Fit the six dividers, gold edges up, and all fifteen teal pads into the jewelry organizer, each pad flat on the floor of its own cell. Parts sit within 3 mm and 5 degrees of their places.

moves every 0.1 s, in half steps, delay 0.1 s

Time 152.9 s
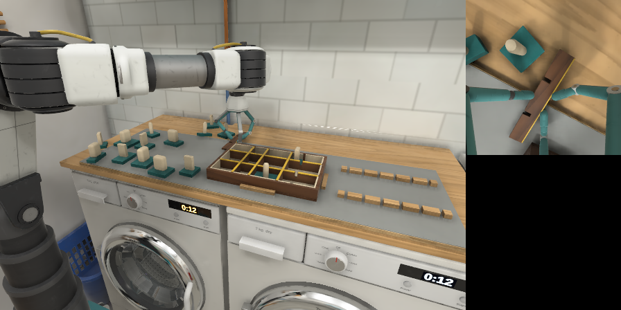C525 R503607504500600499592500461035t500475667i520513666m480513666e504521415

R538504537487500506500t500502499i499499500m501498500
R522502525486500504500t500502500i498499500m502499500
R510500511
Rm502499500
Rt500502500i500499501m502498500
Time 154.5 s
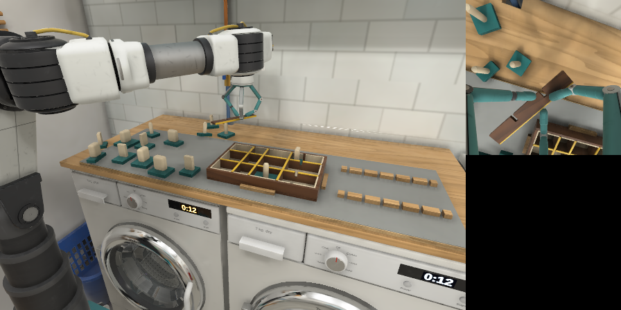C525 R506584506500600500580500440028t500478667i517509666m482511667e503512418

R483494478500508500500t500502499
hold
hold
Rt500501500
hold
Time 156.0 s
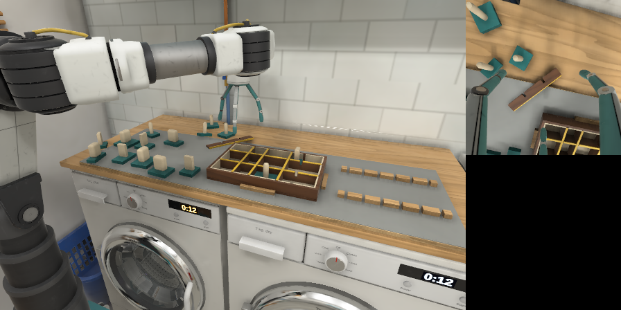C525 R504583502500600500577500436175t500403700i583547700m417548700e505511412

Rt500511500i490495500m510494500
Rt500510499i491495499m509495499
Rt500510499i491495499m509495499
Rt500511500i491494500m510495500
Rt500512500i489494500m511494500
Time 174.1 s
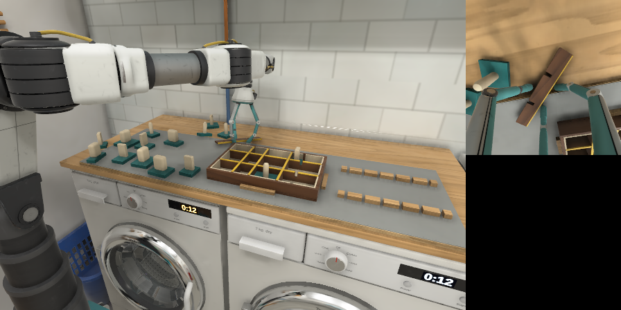C525 R504601502491598482544488411053t500467700i529517699m471517699e496521427

Rt500505500i496497500m504497500
Rt500504500i496498500m504498500
Rt500505499i495497499m504498499
Rt500508498i491495498m509495498
Ri493495498
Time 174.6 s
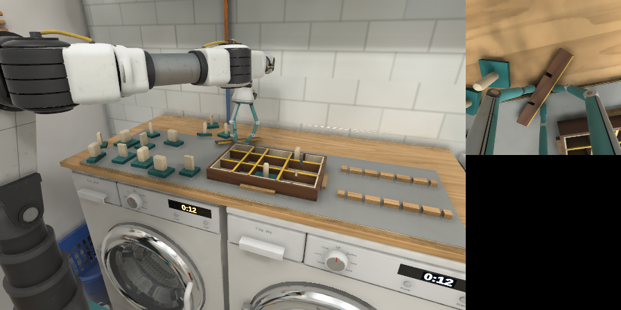C525 R504601502490598482544488411041t500473700i523514699m476514699e496521427

Rt500508498i494494498m506494498
Ri497494499m504494499
Rt500496502i505503502m496502502
Rt500493502m494504502
Rm493505502
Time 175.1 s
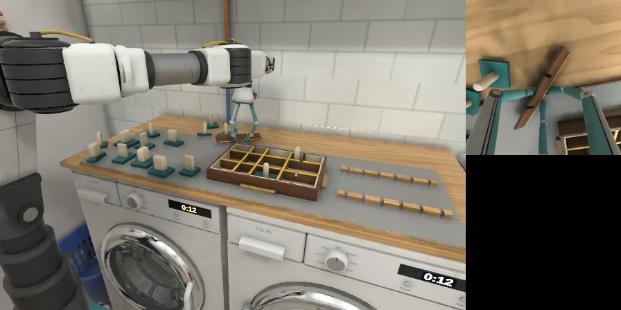C525 R504601502491598482544488411026t500480698i517509698m483509698e496520427

hold
Rm496503501
hold
hold
Rm499501501
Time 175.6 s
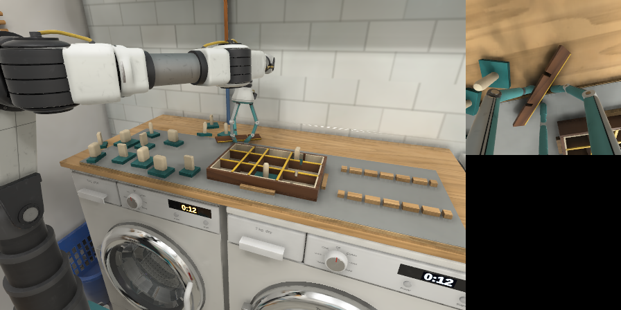C525 R504601502490598482544488411039t500474700i521513700m477514700e496520427

hold
hold
Rt500495500i506503500m494504501
R498496498t500489500i510506500m488507500
Rt500487500i512507500m484509500
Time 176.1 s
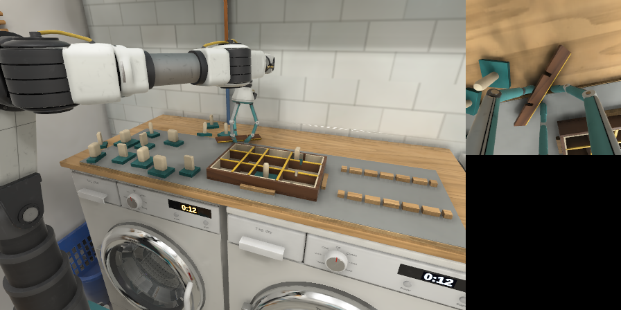C525 R504601502490598482544488411041t500473700i523513700m476514700e496520427

Rm492504499
Rm499500499
Rm503498500
hold
hold
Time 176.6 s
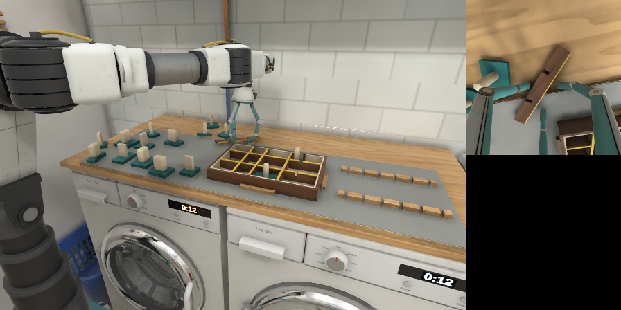C525 R504601502491598482544488411068t500460700i535520700m464521699e496520427

hold
R496484499
R496468499500502500500
R496456499500508500500
R497454496502520498500
R499462496503548495500
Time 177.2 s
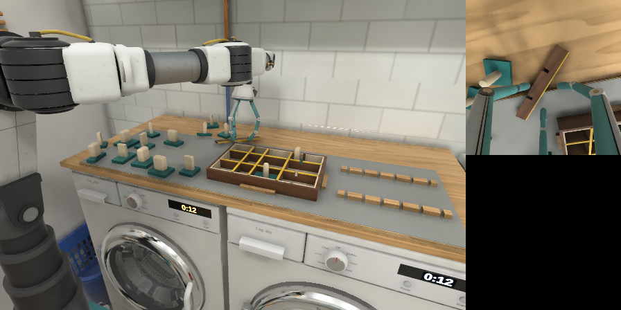C525 R504597502490598482543488411067t500460700i535520700m465520700e497519427

R502472498503578493500
R502482498503600493500
R500486502503608491500
R498488502503612491500
R499490504500612490500
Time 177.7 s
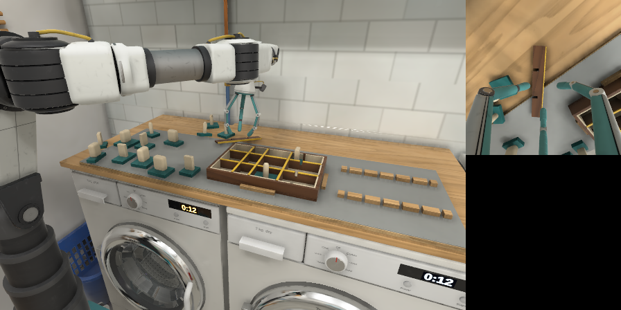C525 R505592503487599490491489401067t500460700i535520700m465520700e501517421

R499492504498614490500
R499494506497614490500t500503500i497498500m503498500
R497496507495614493500t500505500i496497500m505497500
R499496506495612493500t500505500i496497500
R499496506493612493500t500504499i495497499m505497499
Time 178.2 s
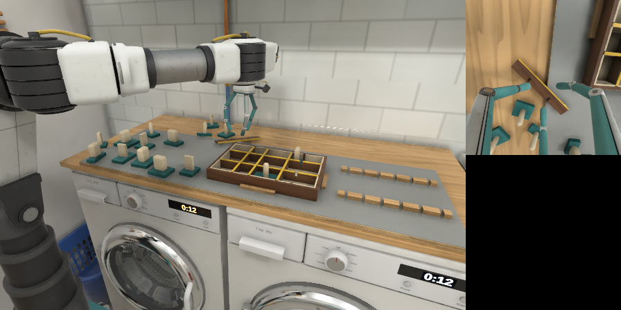C525 R505591505490599499421491439061t500463700i532519700m468518700e504516416

R501496506493612495500t500508499i490495498m510494498
R499498508491612497500t500501500i499500500m500501500e492492513
R499498508491614497500t500498501i503502501m497502501e491494520
R500500510490614500500m495503501
R499502508490612500500
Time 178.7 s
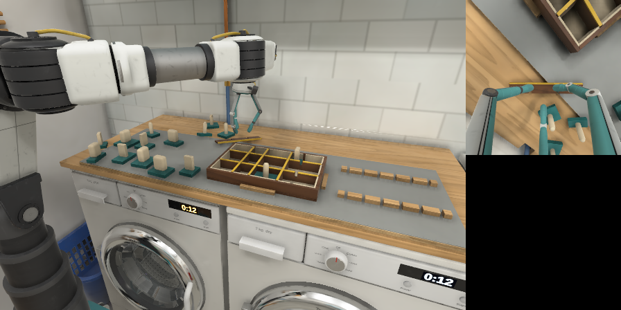C525 R506591506493600500402493516051t500468699i528516699m472516700e503515417

R501504508490610502500
R501506506490606503500
R501508504493590505500
R498506502496570503500
R498504500498542502500
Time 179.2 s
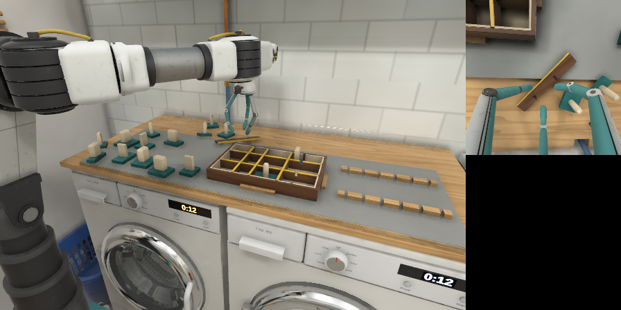C525 R506592508491600499442496581054t500466700i529517700m471517700e501516420

hold
R497498496500506500500
hold
hold
R496496499
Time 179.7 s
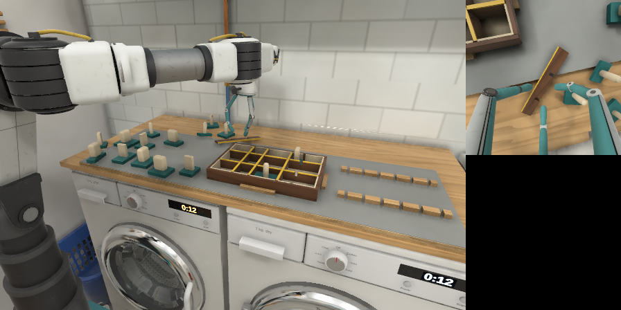C525 R507593508490599500458496591054t500466700i529517700m471517700e502516420

R496498499
R496504501
R498508500
R498512500
R498512498
R498512498
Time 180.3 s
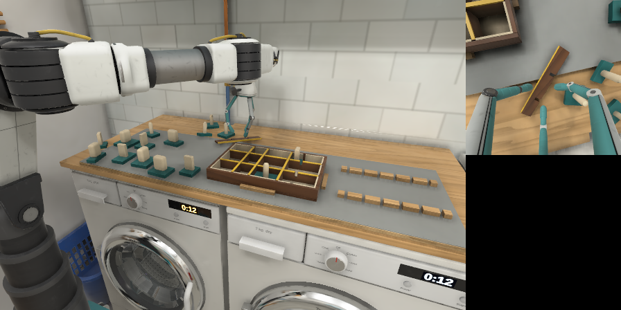C525 R507595509490600500458496591054t500466700i529517700m471517700e501517420

R498512498
R498512500
R498512500
R498512498
R496512499
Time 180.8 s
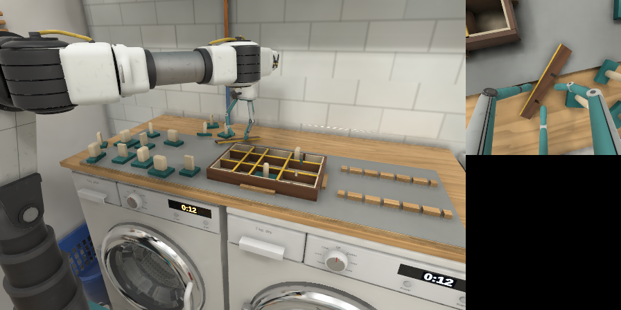C525 R507598509490600500458496590054t500466700i529517700m471517700e501519420

R496512499
R496510499
R496510499
R496508499
hold
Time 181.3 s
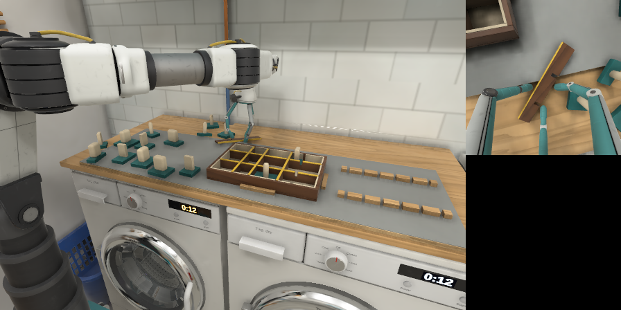C525 R507601509490600500458496591054t500466700i529517700m471517700e501520420

hold
hold
R497498496t500503500i498499500m502499500
Rt500506500i496497500m505497500
Ri496497500
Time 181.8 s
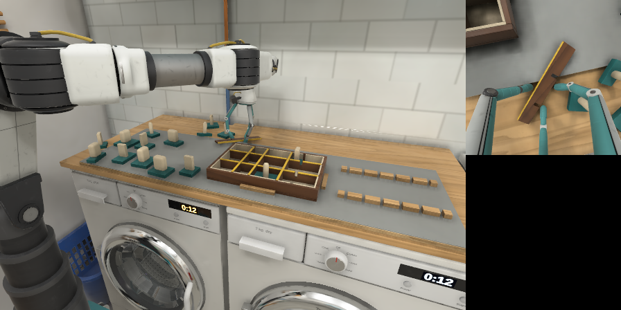C525 R506602509490600499458496590052t500468700i528517700m472516700e501520420

Rt500506500i495497500m505497500
Ri495498500m504497500
Rt500502499i498499499m502498499
Rt500504498i496497498m505496498
Rt500505499i495496499m506497499
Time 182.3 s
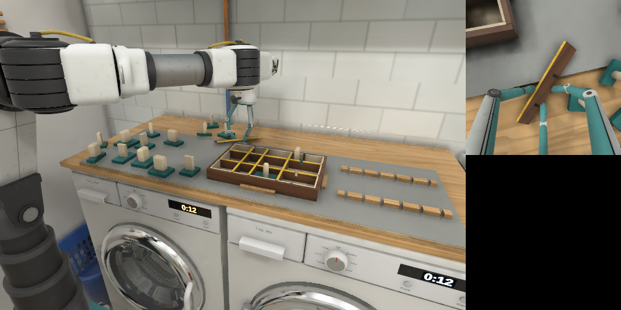C525 R506602509490600500458496591038t500475699i522513699m478512699e501520420

hold
Rt500503500
Ri498499500m502499500
Rt500499500m500499500
Ri501500500m499500500
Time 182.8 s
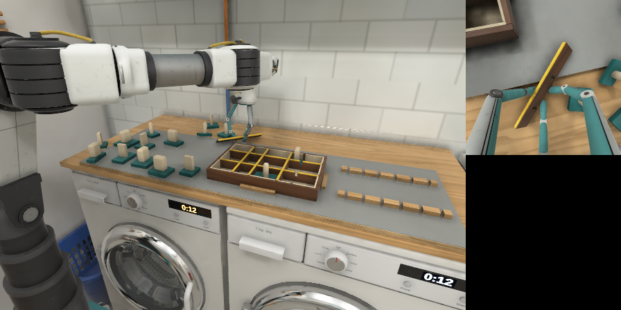C525 R506602509490600500458496591026t500480699i517510698m484509699e501520420

Rm498501500
R496496501t500499500i502501500
R494494503m498501500
R494492503t500498501i503502501m497502501
R494490503
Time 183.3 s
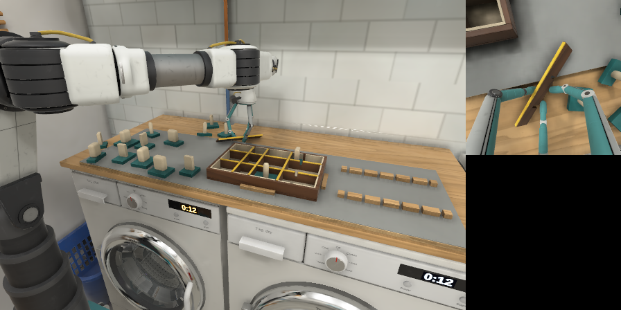C525 R506602509490600500458496591030t500478699i519510699m481510699e501520420

R494490503
hold
hold
hold
hold
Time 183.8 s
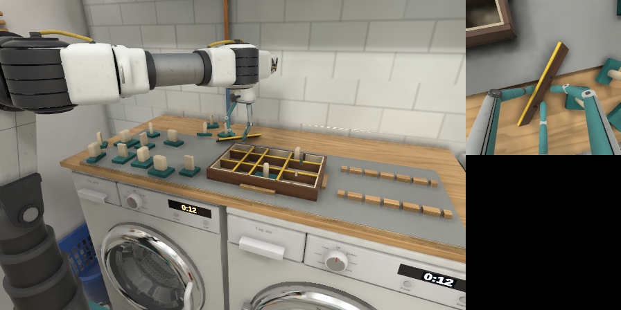C525 R506601510490600500458496591034t500476700i521512699m480512700e500520421

hold
Rt500501500i499500500m501500500
Rt500508498i491495497m509495497
R496494499500498498500t500502500i498499500m501499500
R496492501t500506498i493496498m507496498
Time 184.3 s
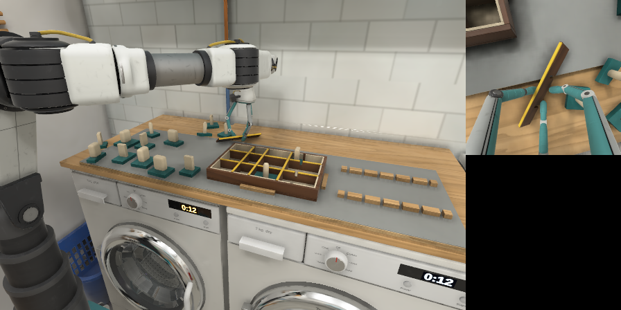C525 R506601510490600500458496591024t500481699i516509698m484509698e500520421

R496492501498496498500t500513496i485491495m516491495
R496492501t500499501i501501501m499501501
R496492501i507504503
Rt500491503i511506504m488506504
Rt500498500i504502501m496502501
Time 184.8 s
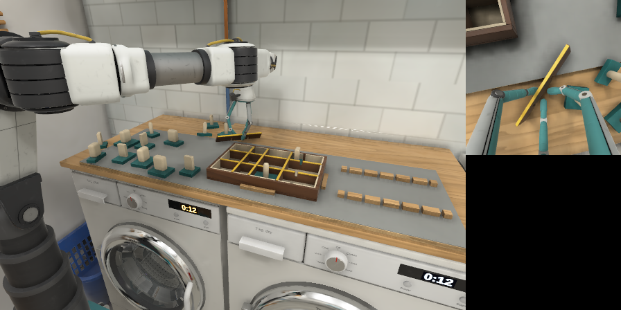C525 R506600510491600498456497590024t500481700i515509699m485509699e500519422

Rm499500500
hold
hold
R498494498500502498500t500501500i499499500m501499500
Rt500502500i496498499m504498499
R498492498498502498500t500509498i487493496m513493496
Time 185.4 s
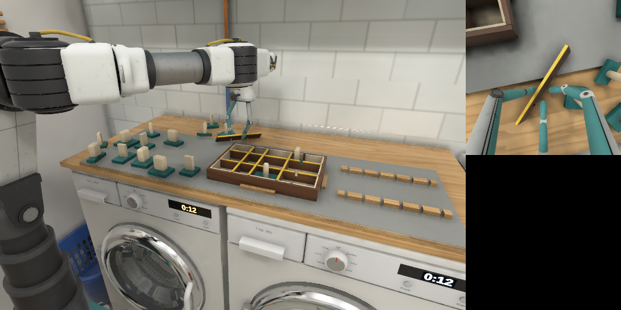C525 R506599510491600498456498590027t500480699i517510700m483510699e500519423

R496492499t500503500i498498500m502499500
R496490501498502498500t500502500i498499500m501499500
Rt500509498i490494497m509494497
R498492498498504498500t500502501i499499501m501499501
Rt500497501i500500502m496502502
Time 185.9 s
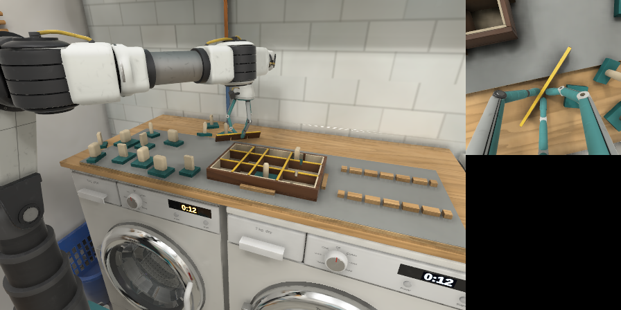C525 R506598510492600497457499590008t500488698i508505697m491505697e499518424

R498494498t500506498i496496499m504497499
R498494498t500519493i479488490m521488490
Rt500527489i469482483m532481483
Rt500525489i473482484m526483485
Ri473482484m527483485
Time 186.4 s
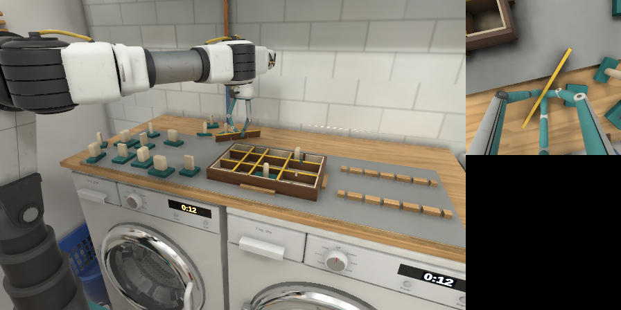C525 R506598510492600496459500591001t500491698i504504697m496504697e499518424

hold
hold
hold
R495484497
R495468497
R496448499
